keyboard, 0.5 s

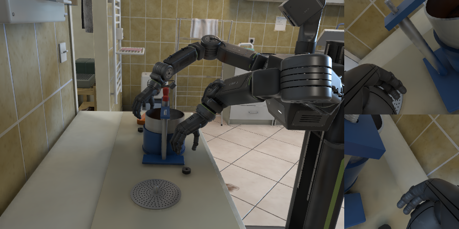R -97 385 1105, 0 100 0, -78 0 -63, 43, tips 12 11 105, 18 67 105, 3 67 105, -11 68 103, -23 69 91. L 57 379 793, 0 100 0, 97 0 25, 44, tips 13 -11 105, 18 -67 106, 3 -68 106, -11 -68 103, -23 -70 92. Base. Camera 1275, 1 32 95, 100 -4 0

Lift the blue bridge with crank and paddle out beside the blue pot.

R> d36 r96 s20 e16 L> a31 r98 w26 e6
